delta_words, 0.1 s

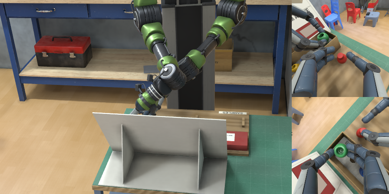R -96 996 1528, -37 89 25, 78 16 61, 29, tips 0 -23 145, 12 23 146, -12 23 146. L -73 1009 1619, -63 53 -57, -49 30 82, 29, tips 0 24 145, 12 -22 146, -12 -22 146. Base. Camera 1074, -3 50 86, 100 7 0

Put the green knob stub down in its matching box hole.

R down 8 tipaway 0 close 15t500508498i500494498m500494498 L left 4 down 13 near 4 tipaway 0 close 1t500500500i500500500m500500500 B500500500
